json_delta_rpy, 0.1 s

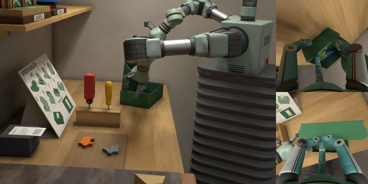R 539 -25 1129, 57 21 -79, -28 -86 -42, 0, tips 0 -9 146, 7 2 147, -6 4 146. L 514 109 962, 44 -32 -84, 90 23 38, 62, tips 0 38 147, 33 -19 147, -24 -32 147. Base. Camera -312 1636 1438, 45 -85 -27, -88 -48 5

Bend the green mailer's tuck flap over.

{"right": {"position": {"x": -0.3, "y": 0.1, "z": 0.1}}, "left": {"grip": 0.43, "middle": {"middle_x": -5.1, "middle_y": 6.8, "middle_z": 0.4}}}
